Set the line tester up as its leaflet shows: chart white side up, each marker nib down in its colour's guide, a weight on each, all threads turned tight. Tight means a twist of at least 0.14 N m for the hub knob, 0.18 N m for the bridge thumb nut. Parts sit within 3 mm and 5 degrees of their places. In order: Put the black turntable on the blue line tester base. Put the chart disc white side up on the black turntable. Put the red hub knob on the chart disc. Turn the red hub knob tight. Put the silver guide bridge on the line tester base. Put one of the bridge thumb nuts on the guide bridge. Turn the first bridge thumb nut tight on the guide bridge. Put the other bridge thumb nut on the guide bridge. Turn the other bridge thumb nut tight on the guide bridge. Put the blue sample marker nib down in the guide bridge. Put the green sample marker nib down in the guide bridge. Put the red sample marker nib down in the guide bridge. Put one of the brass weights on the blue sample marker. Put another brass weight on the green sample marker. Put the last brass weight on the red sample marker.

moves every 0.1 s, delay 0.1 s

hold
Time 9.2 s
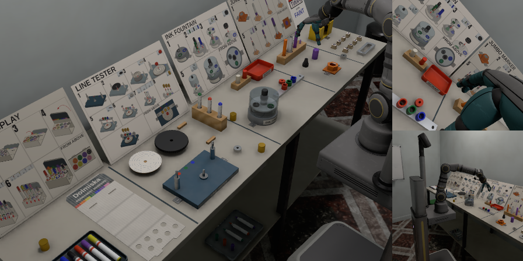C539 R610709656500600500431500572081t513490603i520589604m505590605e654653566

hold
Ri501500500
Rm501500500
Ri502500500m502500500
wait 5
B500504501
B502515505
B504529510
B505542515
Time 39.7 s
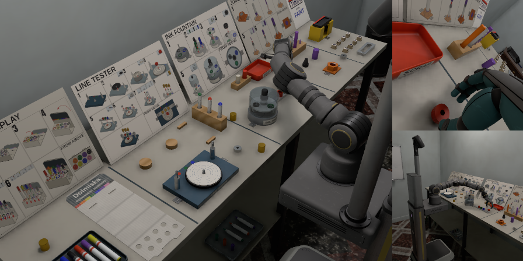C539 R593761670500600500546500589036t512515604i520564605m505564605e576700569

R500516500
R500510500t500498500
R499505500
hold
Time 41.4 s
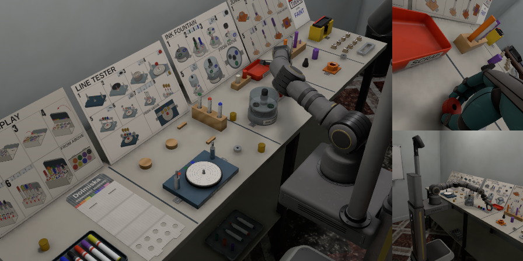C539 R593767670500600500546500589021t513523604i520557605m505557605e576703569

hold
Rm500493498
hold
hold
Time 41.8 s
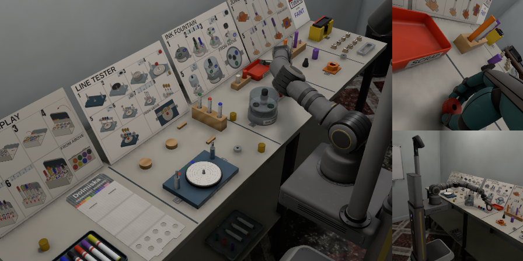C539 R593767670500600500546500589021t513523604i520556605m505556605e576703569

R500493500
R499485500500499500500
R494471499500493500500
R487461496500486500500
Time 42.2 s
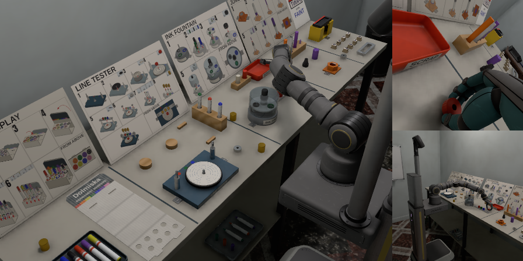C539 R593765670500600500545500589021t513523604i520556605m505556605e576702569

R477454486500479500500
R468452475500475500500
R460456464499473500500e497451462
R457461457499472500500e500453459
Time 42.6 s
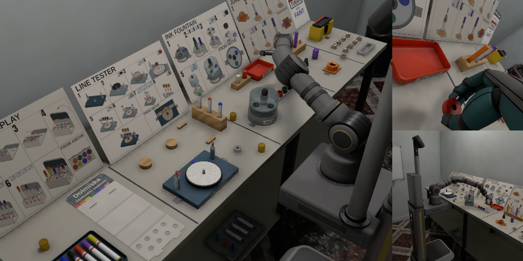C539 R586750666500600501525500597021t513523604i520556605m505556605e576689563

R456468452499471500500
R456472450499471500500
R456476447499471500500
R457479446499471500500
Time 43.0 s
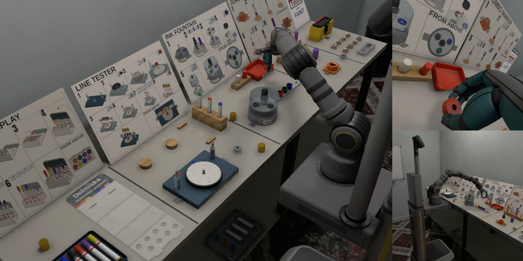C539 R570738650500600500490500600021t513523604i520556605m505556605e578672548

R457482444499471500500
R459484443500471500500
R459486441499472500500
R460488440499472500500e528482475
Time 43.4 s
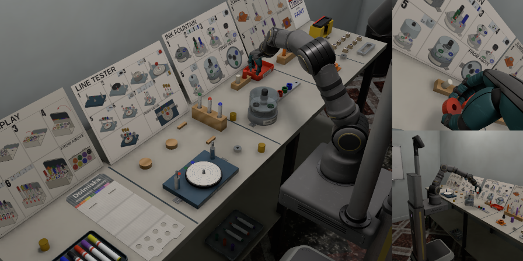C539 R555731630500600501456499590021t513523604i520556605m505556605e587661535

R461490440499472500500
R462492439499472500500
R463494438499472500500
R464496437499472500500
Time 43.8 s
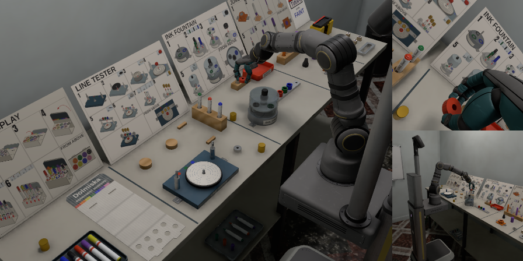C539 R542727609500600501428499570021t513523604i520556605m505556605e598655527

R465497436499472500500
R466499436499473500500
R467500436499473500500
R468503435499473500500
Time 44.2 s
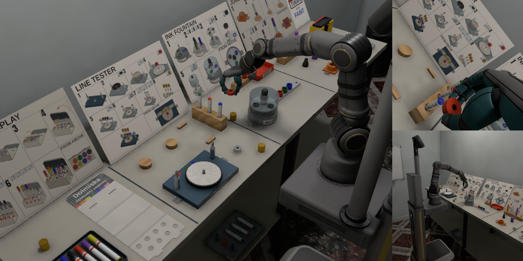C539 R529726586500600501409500541021t513523604i520556605m505556605e606652525

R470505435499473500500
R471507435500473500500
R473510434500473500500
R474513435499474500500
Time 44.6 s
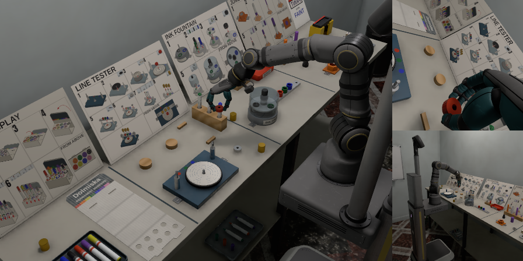C539 R518728562500600501400500509021t513523604i520556605m505556605e606652524

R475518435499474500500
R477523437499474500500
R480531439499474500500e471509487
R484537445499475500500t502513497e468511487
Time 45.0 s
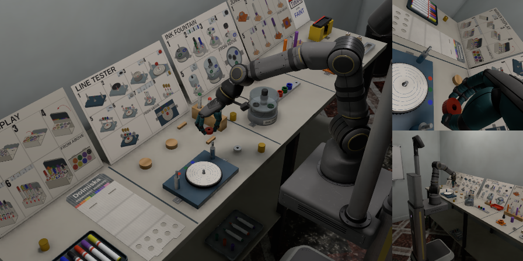C539 R510734539500600501403501477021t513523604i520556605m505556605e600654521

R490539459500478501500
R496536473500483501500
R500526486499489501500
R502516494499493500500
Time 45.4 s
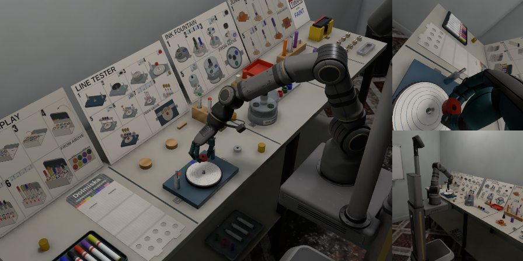C539 R505747522500600501413501451021t513522604i520555605m505556605e589657517

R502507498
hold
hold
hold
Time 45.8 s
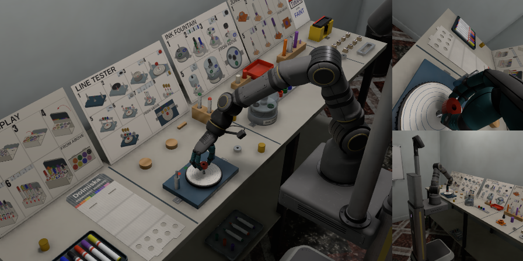C539 R506751520500600500416500446021t513522604i520555605m505556605e587659517

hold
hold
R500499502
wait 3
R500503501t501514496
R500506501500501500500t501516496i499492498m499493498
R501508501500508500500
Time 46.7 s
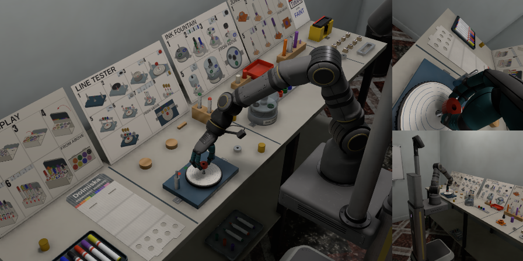C539 R506751521500600500416500446021t513522604i520555605m505556605e587659517

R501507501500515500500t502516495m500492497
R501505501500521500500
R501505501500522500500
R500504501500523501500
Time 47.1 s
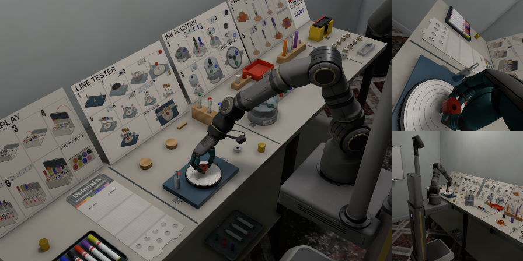C539 R506754521500600500409500459020t513523604i521556605m505556605e587658517

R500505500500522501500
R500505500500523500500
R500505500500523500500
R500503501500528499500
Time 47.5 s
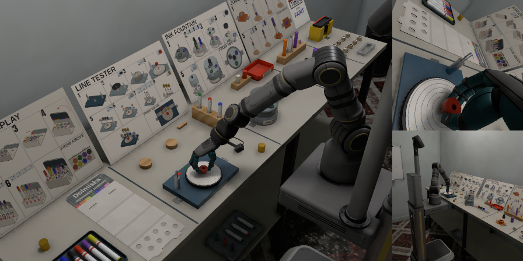C539 R506756521500600500401500486020t514523604i521556605m506556605e589658515

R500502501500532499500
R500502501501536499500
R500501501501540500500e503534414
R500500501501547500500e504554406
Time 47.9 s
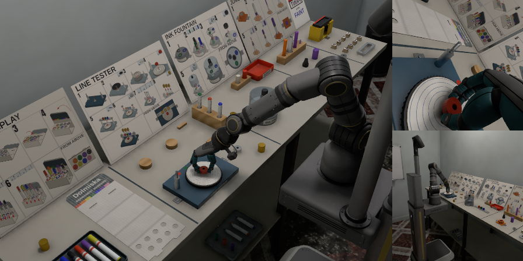C539 R506757521501600499403501523020t514523604i521555605m506556605e590660501

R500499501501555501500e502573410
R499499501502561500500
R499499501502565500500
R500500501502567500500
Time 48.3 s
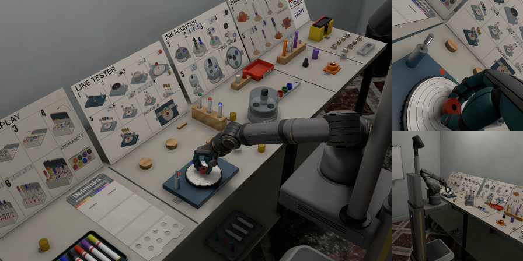C539 R506757521500600498435501576020t513522604i521555605m506556605e591682471

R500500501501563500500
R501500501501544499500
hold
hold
